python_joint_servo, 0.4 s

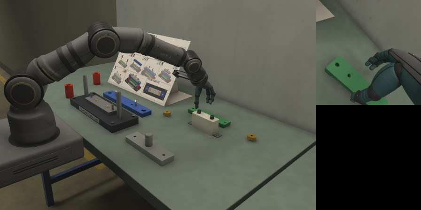R joints 28 52 13 62 7 32 -29, 656 -168 58, 0 0 -100, 100 2 0, 61, tips 12 3 105, 20 76 106, 6 76 105. Torso joints 544. Base. Camera -156 -845 500, 59 70 -40, 77 -64 2
arm.servo_j([0.487, 0.913, 0.233, 1.087, 0.125, 0.561, -0.503])
arm.gripper.move(0.061)
arm.move_thumb(0.012, 0.003, 0.105)
arm.move_index(0.020, 0.076, 0.106)
arm.move_middle(0.006, 0.076, 0.105)
torso.move(0.544)
base.move(0.000, 0.000, 0.000)

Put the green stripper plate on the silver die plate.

arm.servo_j([0.518, 0.998, 0.242, 0.944, 0.126, 0.624, -0.546])
arm.move_index(0.020, 0.075, 0.105)
